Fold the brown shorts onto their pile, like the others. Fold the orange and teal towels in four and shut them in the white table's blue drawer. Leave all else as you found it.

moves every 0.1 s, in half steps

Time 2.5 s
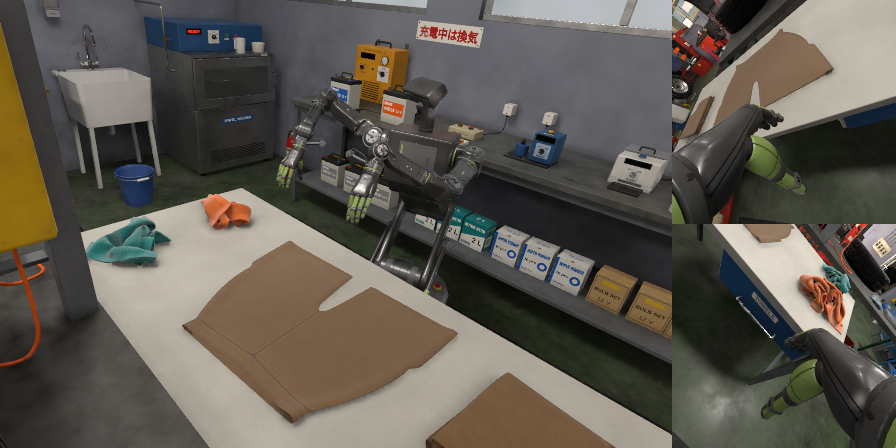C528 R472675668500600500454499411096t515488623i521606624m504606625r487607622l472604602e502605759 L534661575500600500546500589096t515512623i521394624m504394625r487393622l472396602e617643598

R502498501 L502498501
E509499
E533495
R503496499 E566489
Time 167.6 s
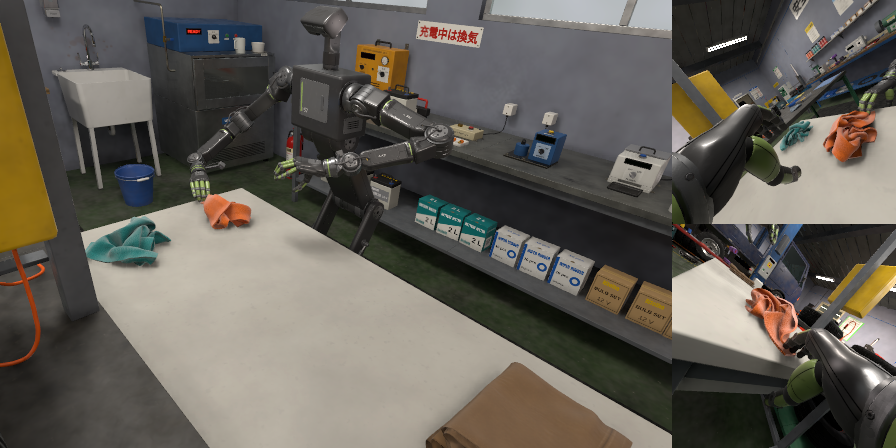C528 R385688633520581445528441424083t515501625i521599625m504599625r487597622l472597606e406631729 L473635569435576502576564508063t515492624i521414625m504414625r487414622l473414610e594593577

R495498508t500505500i500494501m500497500r500497500l500498501
R496498507t500499499i500497500m500498500r500498500
R496496507t500502499i500495500m500495500r500497500l500499500
R496496507i500495500m500495500
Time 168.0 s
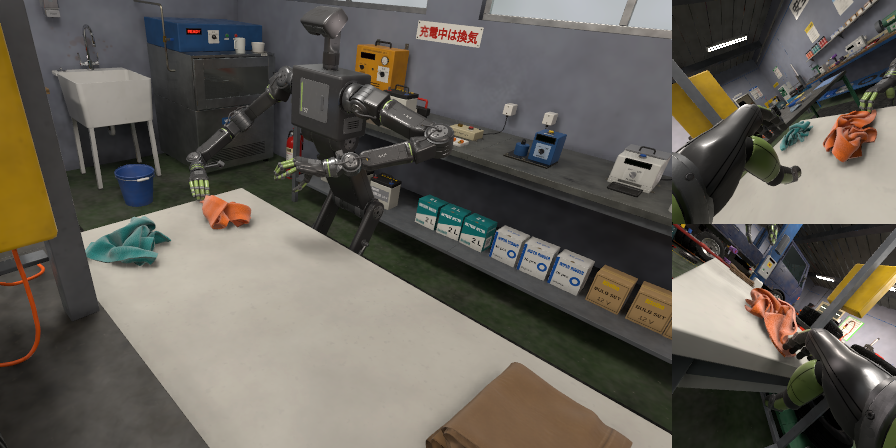C528 R384687634520581445528441424080t515501624i521596625m504597625r487593622l473594607e405630730 L473635569435576502576564508063t515492624i521414625m504414625r487414622l473414610e594593577

R496496507t500503500i500494500m500495500r500496500l500498501
R496496507t500503500i500494500m500495500l500498501
R495496508t500505500i500494500m500495500r500496500l500496502
R495496508i500494500m500495500r500497500
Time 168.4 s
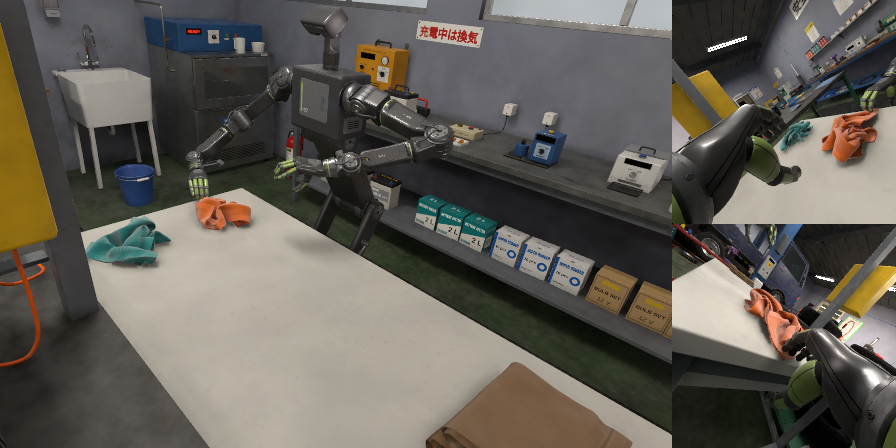C528 R383687635520581445528441424071t515506624i521591625m504592625r487589622l472591609e405630731 L473635569435576502576564508063t515492624i521414625m504414625r487414622l473414610e594593577

R496496507t500504500i500493500m500495500r500495500l500496501
R496496507t500503500m500495500
R496496507t500504500i500494500m500495500r500496500l500498500
R496496507m500495500l499501499
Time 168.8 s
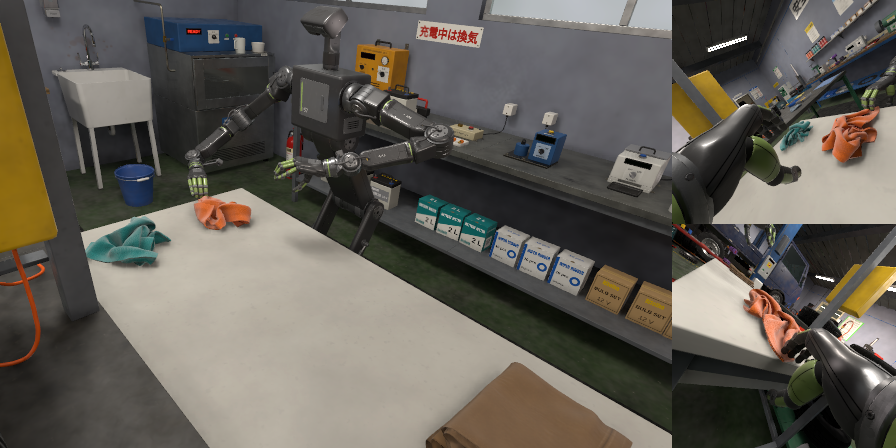C528 R381686637520581445528441424061t515510624i521586625m504587625r487584622l473583611e405629731 L473635569435576502576564508063t515492624i521414625m504414625r487414622l473414610e594593577

R497496508t500505500i500494500m500495500r500496500l499502498
R497496508m500495500l499504498
R497496505t500504500i500494500m500495500r500495500l499507498
R499496502t500503500m500495500l500506499
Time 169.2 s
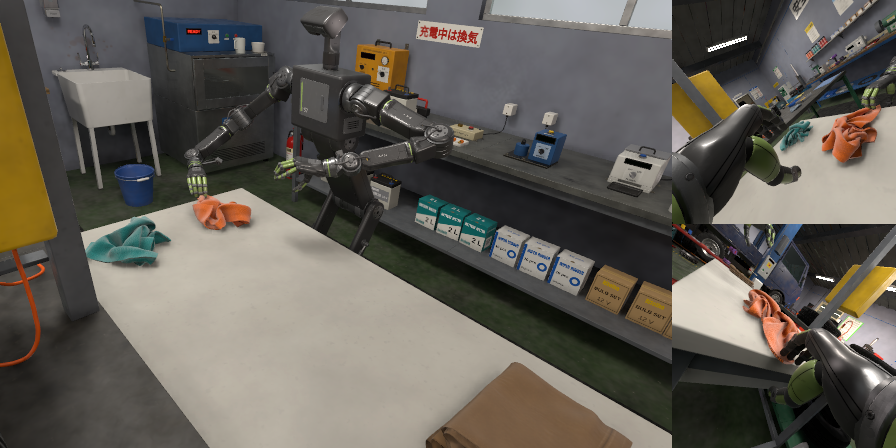C528 R381685638520581445528441424052t515514624i521581625m504582625r487579622l472589609e405629732 L473635569435576502576564508063t515492624i521414625m504414625r487414622l473414610e594593577

R500496500t500504500i500495500m500495500r500495500
R501496498t500504500i500495500m500495500
R501496498t500504500i500495500m500495500r500495500
R501496498t500503500i500495500m500495500
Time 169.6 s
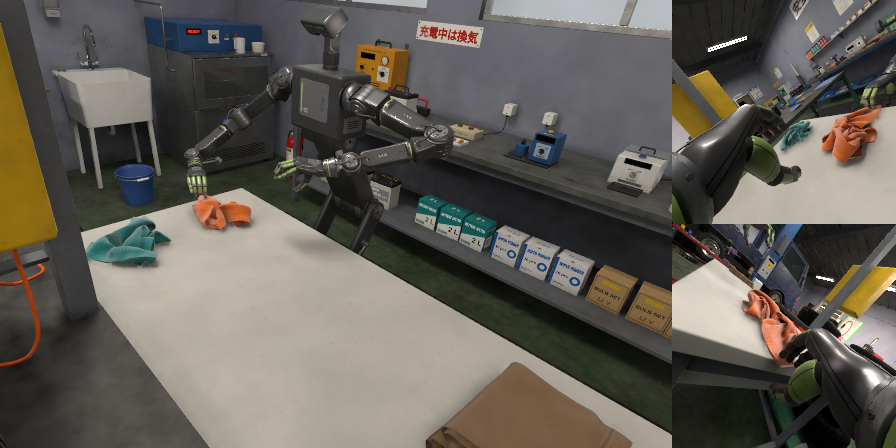C528 R381684637520581445528441424043t515519624i521576625m504577626r487574622l473591609e404628732 L473635569435576502576564508063t515492624i521414625m504414625r487414622l473414610e594593577

R501496498t500503500i500496500m500495500r500496500
R501494498t500498500i500496500m500495500r500497500
R503494499i500496500m500494500r500496500
R503496499i500496500m499494499
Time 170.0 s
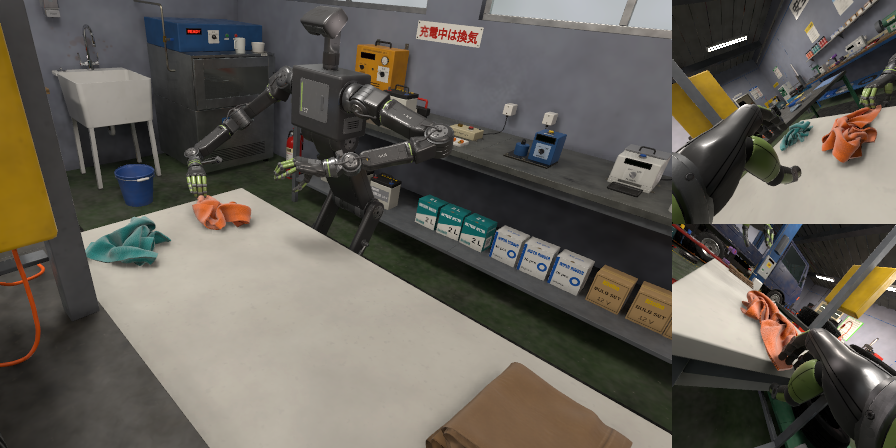C528 R381684636520581445528441424039t515518624i521572625m504572626r487569622l473591609e404628732 L473635569435576502576564508063t515492624i521414625m504414625r487414622l473414610e594593577

R501496498i500496500m499494499r500495500
R501494498i500496500m500494500
R502494497i500495500r500495500
Ri500495500m500495500
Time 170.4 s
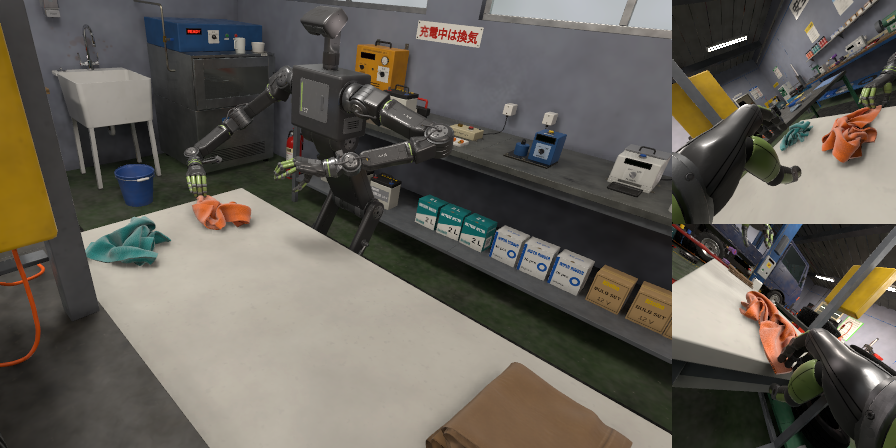C528 R381683636520581445528441424034t515518624i521567625m504566626r488564622l473591609e404628732 L473635569435576502576564508063t515492624i521414625m504414625r487414622l473414610e594593577

R503496499i500495500m500494499r500495500
R503494499i500495500m500494500
R501494498i500495500m500494500r500495500
R501494498i500495500m500495500
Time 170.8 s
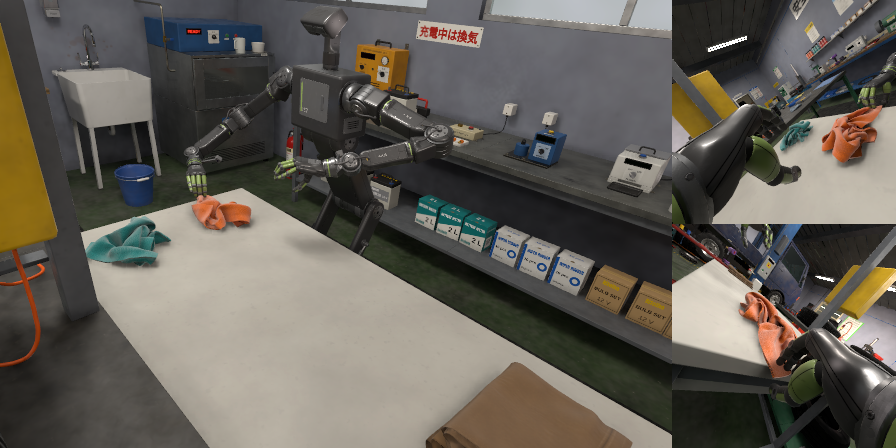C528 R381682635520581445528441424029t515518624i521562626m504561626r488559622l472590609e404628732 L473635569435576502576564508063t515492624i521414625m504414625r487414622l473414610e594593577

Ri500494500m500494499r500494500
R501496498i500494500m500494499r500494500
R501494498i500494500m500494500r500494500
Ri499493499m500495500r500494500
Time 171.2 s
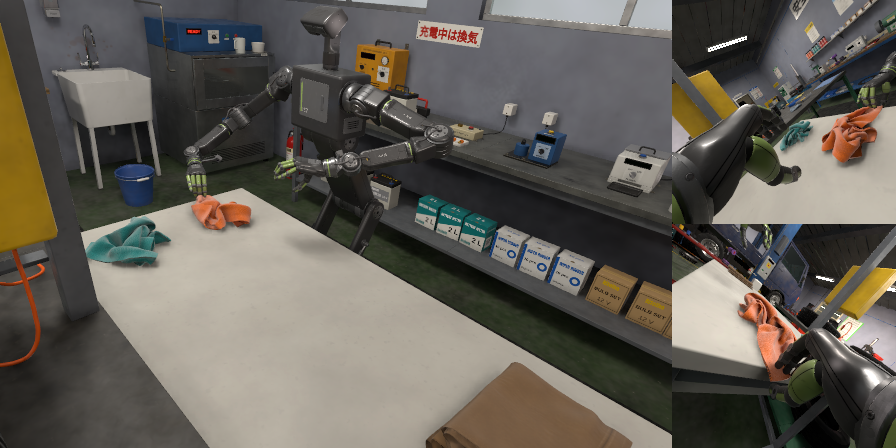C528 R381681635520581445528441424021t515517624i522555626m504554626r488551622l472590609e404628732 L473635569435576502576564508063t515492624i521414625m504414625r487414622l473414610e594593577

Ri499493499m500494500r500495500
Ri500493498m500494499
Rt500508500i500496499m500498499l500499500
Rt502527494i499488495m501494496l500498501
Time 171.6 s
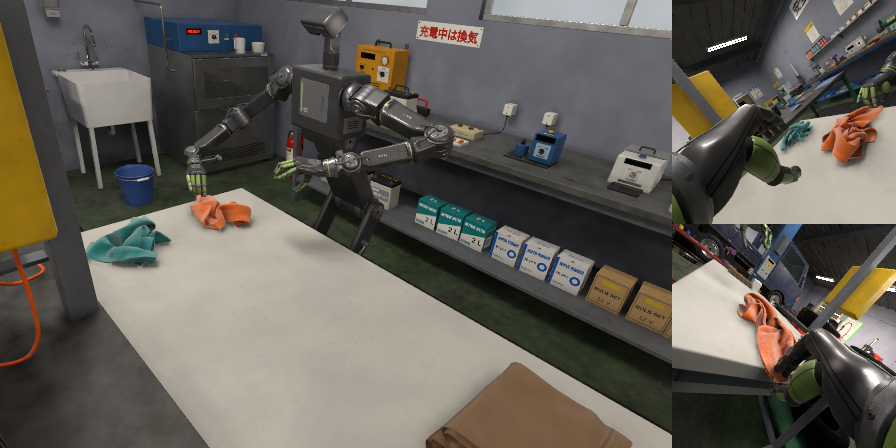C528 R381681635520581445528441424011t515522624i521549625m504548625r488547622l473590609e404627732 L473635569435576502576564508063t515492624i521414625m504414625r487414622l473414610e594593577

Rt504541485i497480490m501490494l500497501
Rt505540481i497478488m501488494l500497501
Ri496478488m500489495l500499500
Rt504537481i496478487l500499500
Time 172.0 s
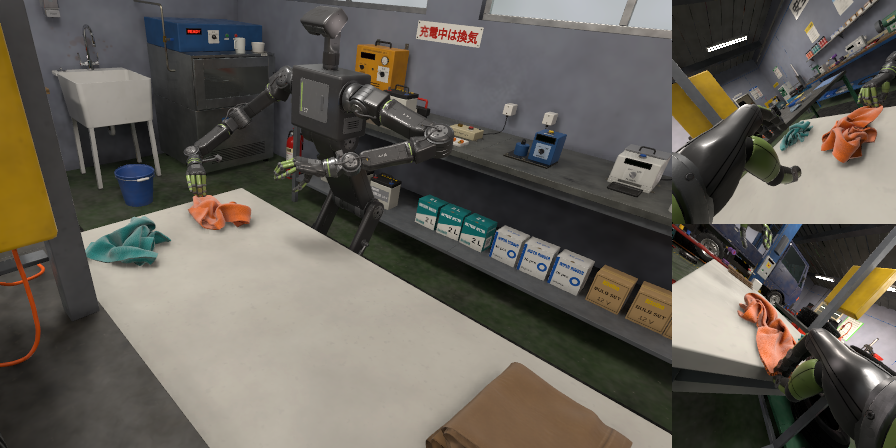C528 R381681635520581445528441424000t516533623i521545624m505543623r488547622l472587610e404627732 L473635569435576502576564508063t515492624i521414625m504414625r487414622l473414610e594593577

Rt505538480
Rt505538480l500499500
Rt505538480i496477487l500499500
hold
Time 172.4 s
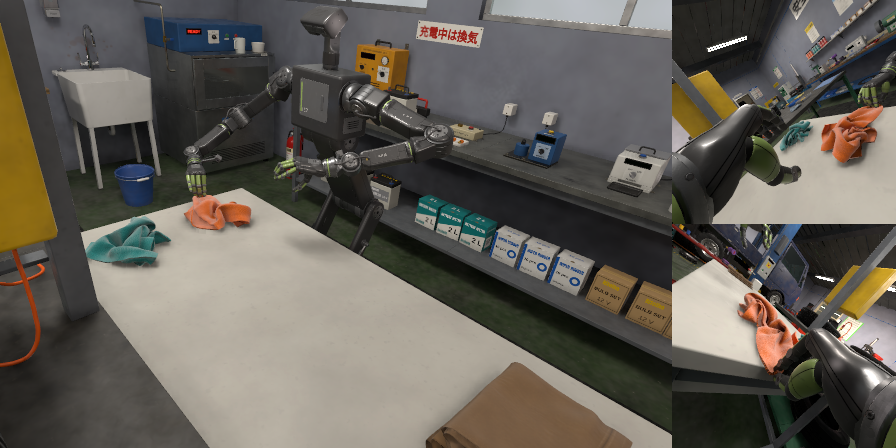C528 R381681635520581445528441424000t516535623i521547624m505542623r488547622l472585610e404627732 L473635569435576502576564508063t515492624i521414625m504414625r487414622l473414610e594593577

Rl500499500
Rt505538479
hold
hold
Rl500499500
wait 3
R503498499
R503486499502500501500
R502470497506500501500
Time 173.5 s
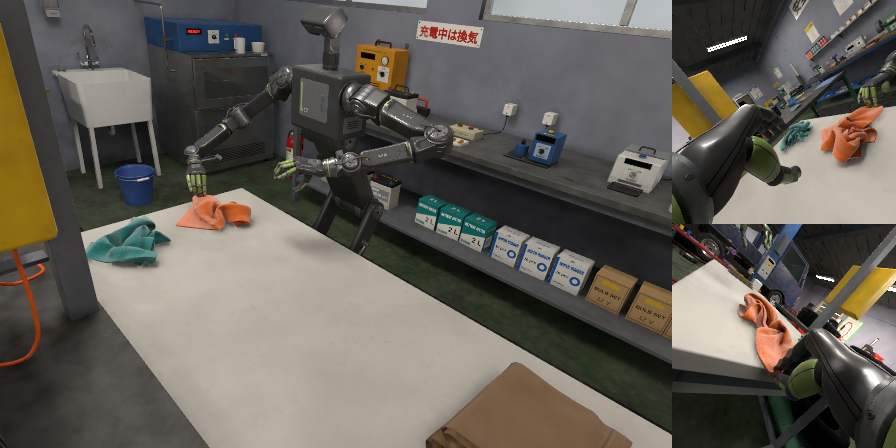C528 R382680635520581445528442424000t516535623i521547625m505542623r488547622l472584610e403627733 L473635569435576502576564508063t515492624i521414625m504414625r487414622l473414610e594593577

R503452495510502504500
R504442493510502504500
R509438489508504503500
R513434487505506503500
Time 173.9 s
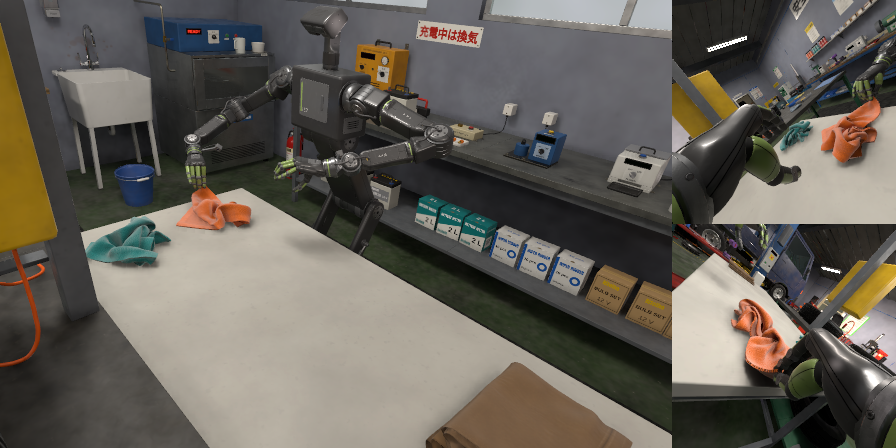C528 R383669633517585451528448419000t516535623i521547625m505542623r488547622l472584610e400619737 L473635569435576502576564508063t515492624i521414625m504414625r487414622l473414610e594593577

R518432483505508503500e480454516
R521434478504508500500e478452510
R525436475504508500500e479458503
R529436473504506500500
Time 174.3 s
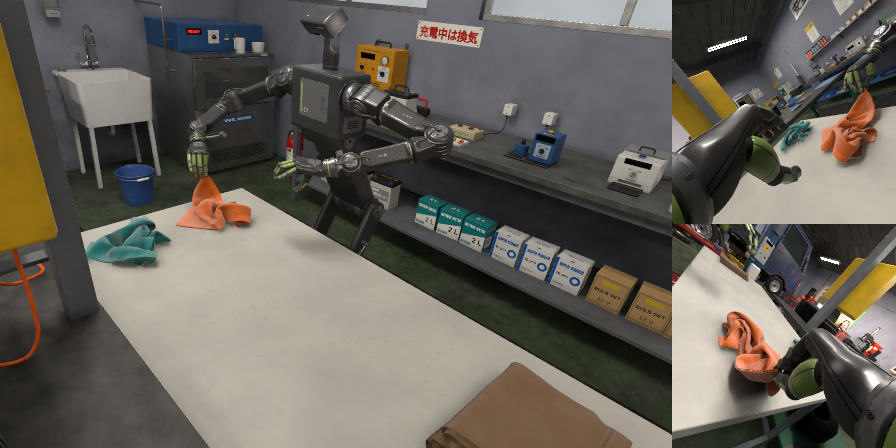C528 R387655628513588454523452416000t516535623i521547625m505542623r488547622l472584610e395610739 L473635569435576502576564508063t515492624i521414625m504414625r487414622l473414610e594593577

R530434471503506502500
R529436473505508503500
R530436474506508501500
R529434473504508500500
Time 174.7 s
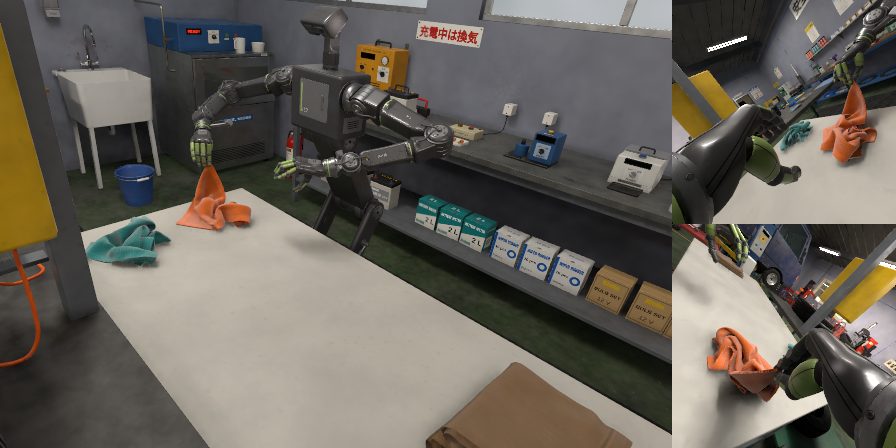C528 R393642622509590457520456413000t516536623i521547625m505542623r488547622l472584610e391601737 L473635569435576502576564508063t515492624i521414625m504414625r487414622l473414610e594593577

R527434476502508497500
R525436478500510496500
R527438479499512494500
R527436479495512492500
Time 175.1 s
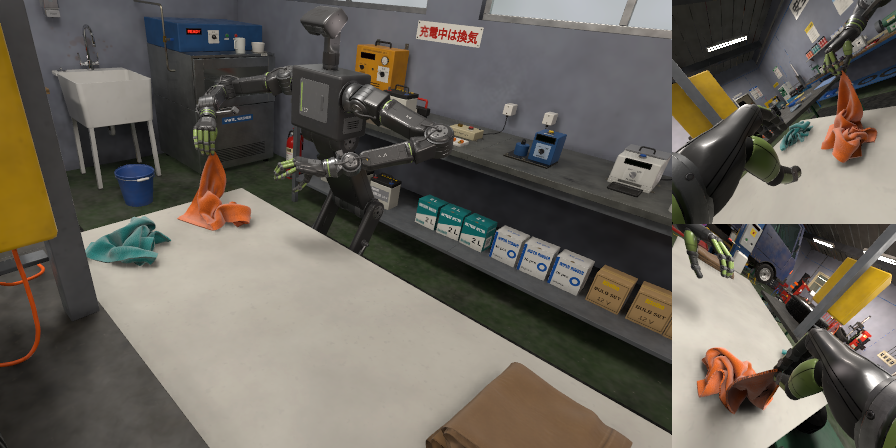C528 R399628617508590457512456411000t516536623i521547625m505543623r488547622l472584610e388596734 L473635569435576502576564508063t515492624i521414625m504414625r487414622l473414610e594593577

R529436480495512492500
R529436480496512491500
R529436480496514491500e490486478
R528434482495514492500e491488473
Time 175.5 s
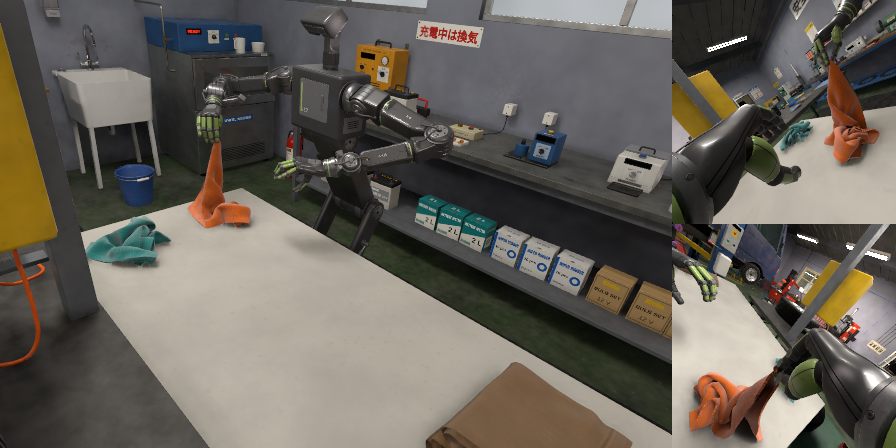C528 R405614612509588453501453412000t516536622i521547625m505543623r488547622l472584610e386593729 L473635569435576502576564508063t515492624i521414625m504414625r487414622l473414610e594593577

R527436484495512492500
R526436485495512492500
R524432489497512493500
R521434492495512492500
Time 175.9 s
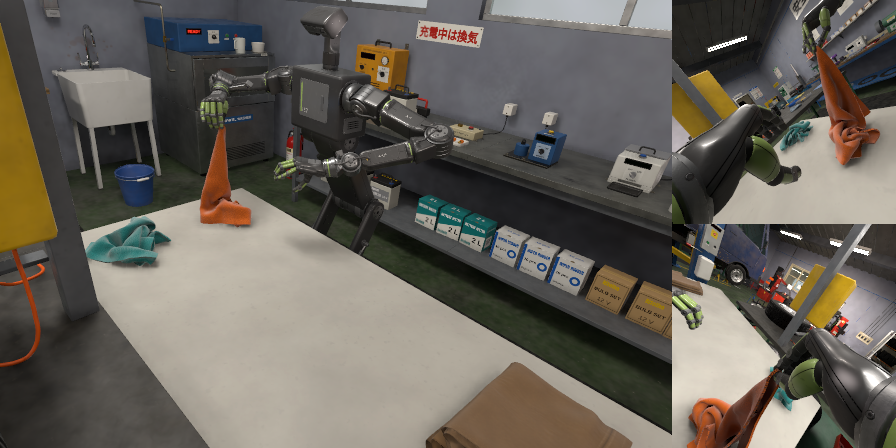C528 R411600608509586450490451414000t516536622i521547625m505543623r488547622l472584610e384592723 L473635569435576502576564508063t515492624i521414625m504414625r487414622l473414610e594593577

R517434496490512494500
R515432498484512492500
R513432499481512493500
R513432499481510493500
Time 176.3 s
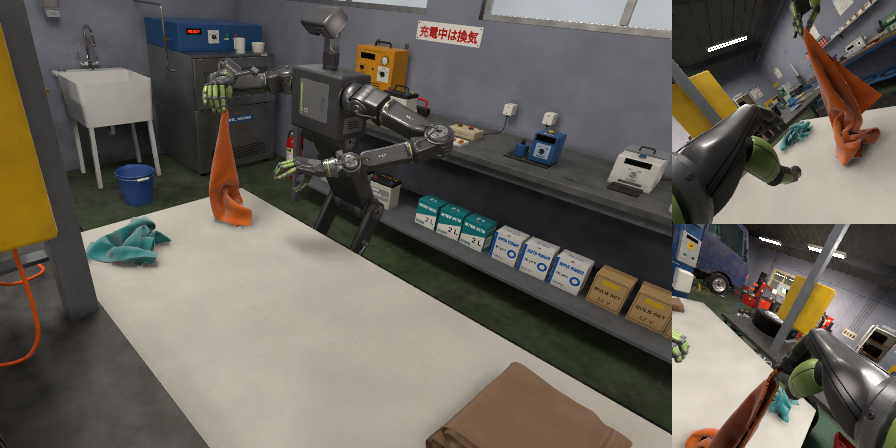C528 R414586606509580440480443421000t516536622i521547625m505543623r488547622l472584610e384590719 L473635569435576502576564508063t515492624i521414625m504414625r487414622l473414610e594593577

R513432501481510493500
R513432501481512493500e496488483
R511436502483512494500e497488479
R510440504484510495500e497492479
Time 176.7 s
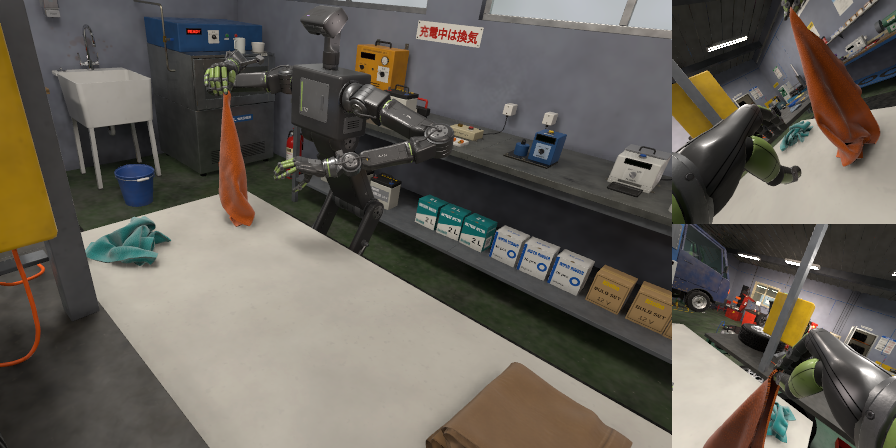C528 R417571606507570429470434432000t516536622i521547625m505543623r488547622l472584610e383588715 L473635569435576502576565508063t515492624i521414625m504414625r487414622l473414610e594593577

R507452504486508496500
R504462505489506495500
R501480506
R500492504497500501500
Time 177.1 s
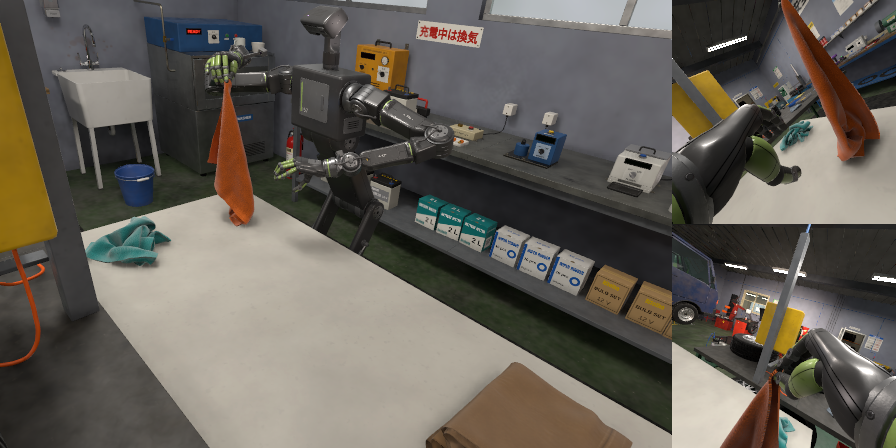C528 R418563606506564424465430438000t516536622i521547625m505543623r488547622l472584610e383588712 L473635569435576502576565508063t515492624i521414625m504414625r487414622l473414610e594593577

hold
hold
hold
hold
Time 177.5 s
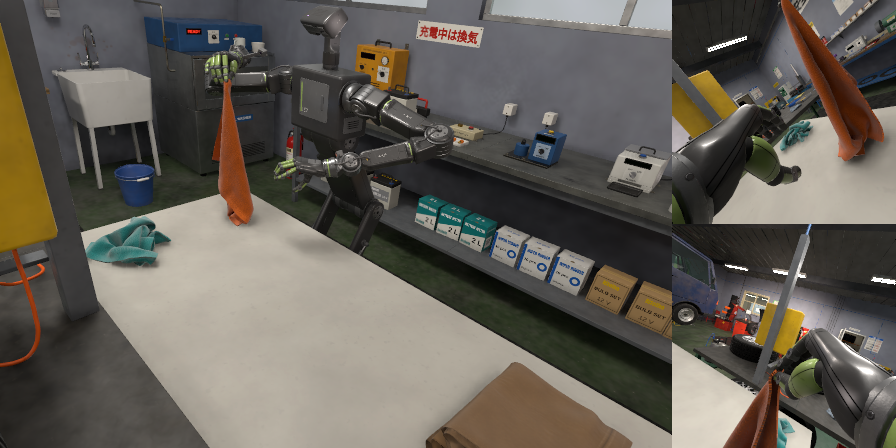C528 R417563606506564423466429438000t516537622i521547625m505543623r488547622l472584610e383588712 L473635569435576502576565508063t515492624i521414625m504414625r487414622l473414610e594593577

R502498504
hold
R502498504
hold
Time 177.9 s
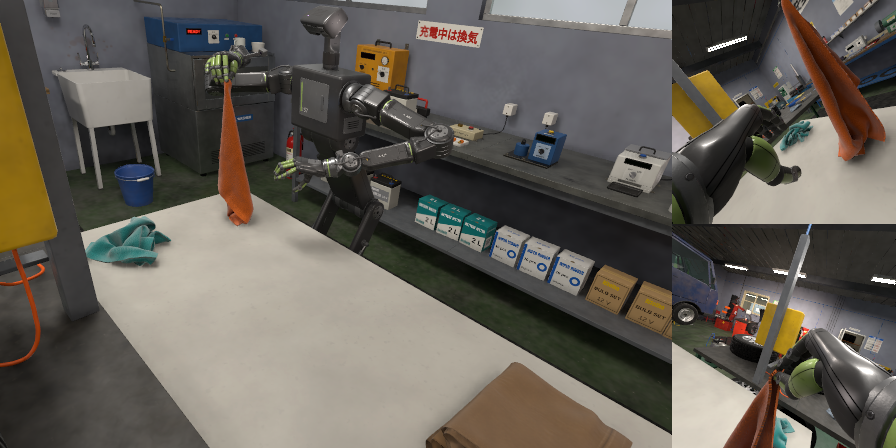C528 R418563606506564423466429438000t516537622i521547625m505543623r488547622l472584610e383588712 L473635569435576502576564508063t515492624i521414625m504414625r487414622l473414610e594593577

hold
hold
hold
hold
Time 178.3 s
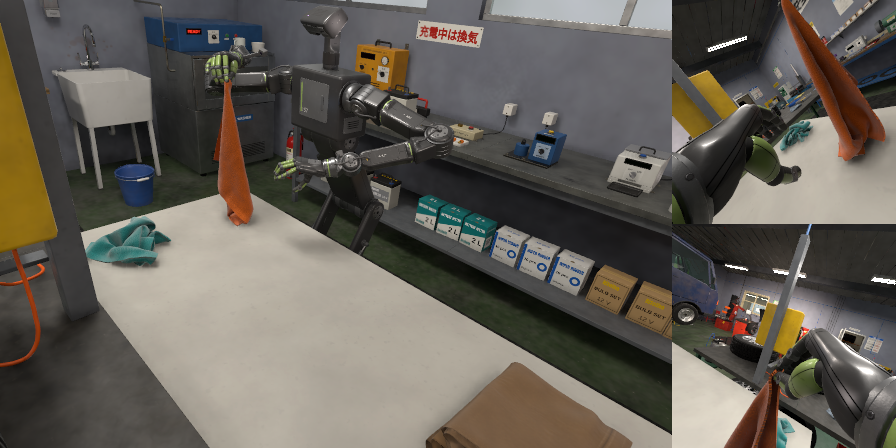C528 R418563606506564423466429438000t516537622i521547625m505543623r488547622l472584610e383588712 L473635569435576502576564508063t515492624i521414625m504414625r487414622l473414610e594593577

hold
hold
hold
hold
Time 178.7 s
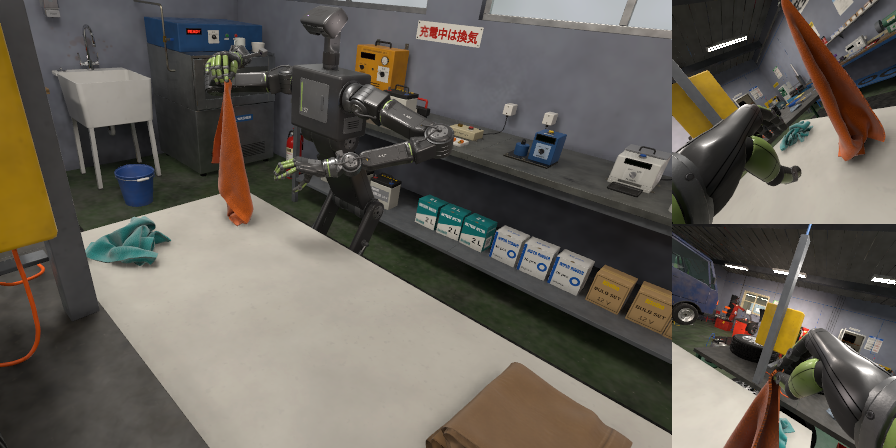C528 R418563606506564423466429438000t516537622i521547625m505543623r488547622l472584610e383588712 L473635569435576502576565508063t515492624i521414625m504414625r487414622l473414610e594593577

hold
hold
hold
hold
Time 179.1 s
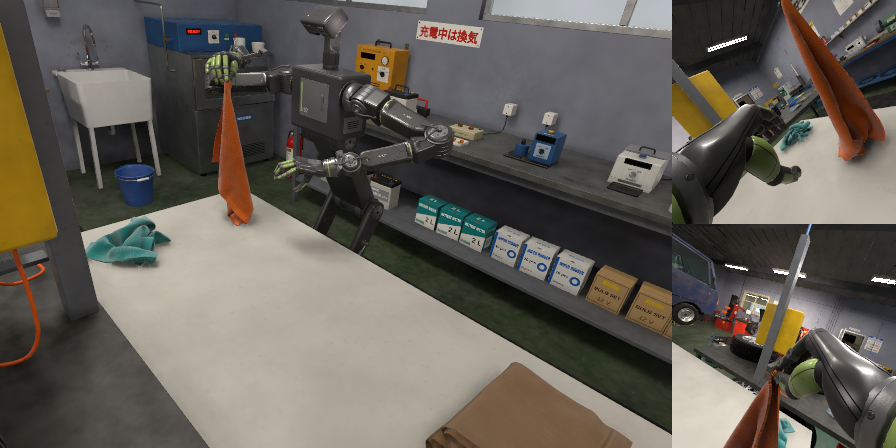C528 R418563606506564423466429438000t516537622i521547625m505543623r488547622l472584610e383588712 L473635569435576502576565508063t515492624i521414625m504414625r487414622l473414610e594593577

hold
hold
hold
hold
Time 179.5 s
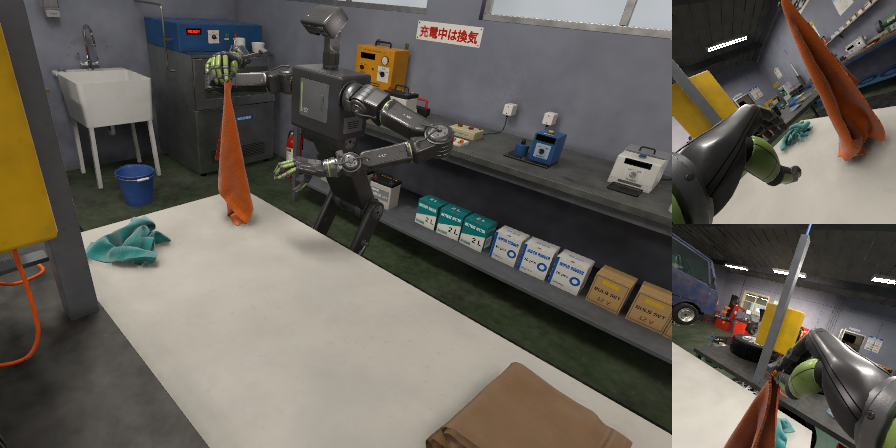C528 R418563606506564423466429438000t516537622i521547625m505543623r488547622l472584610e383588712 L473635569435576502576565508063t515492624i521414625m504414625r487414622l473414610e594593577

hold
hold
hold
hold
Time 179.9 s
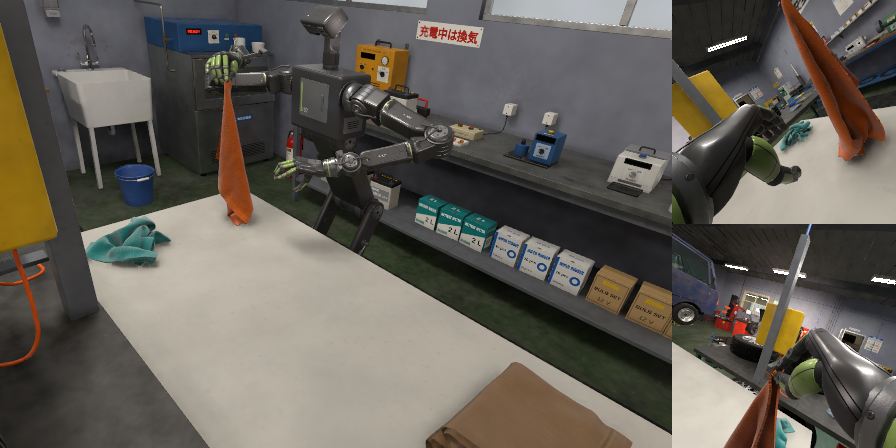C528 R418563606506564423466429438000t516537622i521547625m505543623r488547622l472584610e383588712 L473635569435576502576565508063t515492624i521414625m504414625r487414622l473414610e594593577

hold
hold
hold
hold
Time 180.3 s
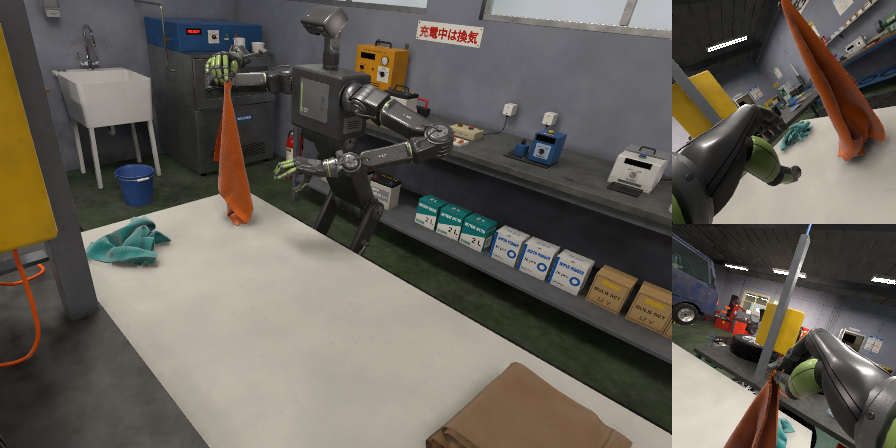C528 R418563606506564423466429438000t516537622i521547625m505543623r488547622l472584610e383588712 L473635569435576502576565508063t515492624i521414625m504414625r487414622l473414610e594593577

hold
hold
hold
hold
hold
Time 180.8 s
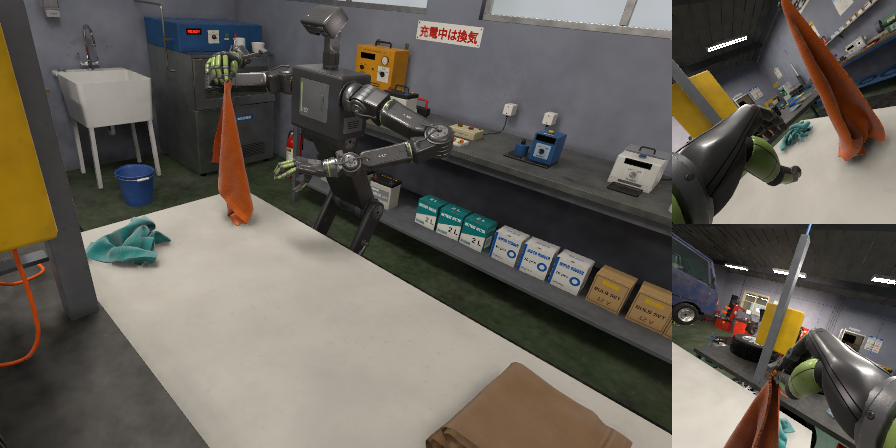C528 R418563606506564423466429438000t516537622i521547625m505543623r488547622l472584610e383588712 L473635569435576502576565508063t515492624i521414625m504414625r487414622l473414610e594593577

R501496503
R501486503497500501500
R502472501496500502500
R502460501493500503500
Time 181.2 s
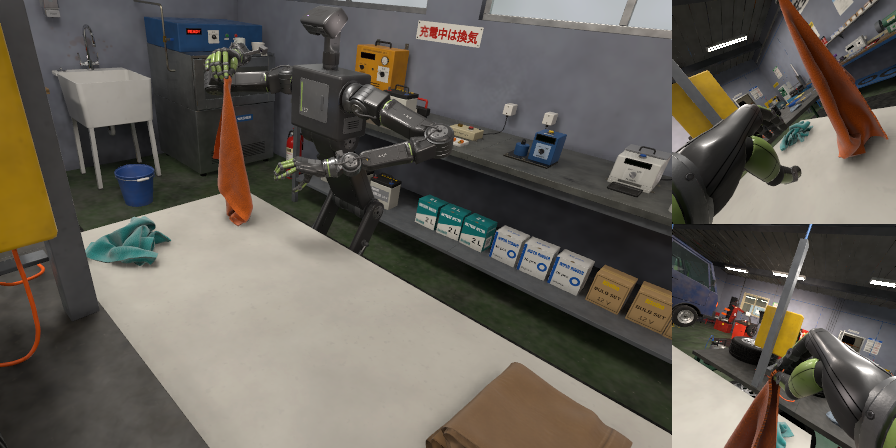C528 R418559606505562422467427440000t516537622i521547625m505543623r488547622l472584610e383587711 L473635569435576502576564508063t515492624i521414625m504414625r487414622l473414610e594593577

R502450501491500504500
R501444498490500505500
R501440498489500507500
R503440499489500507500
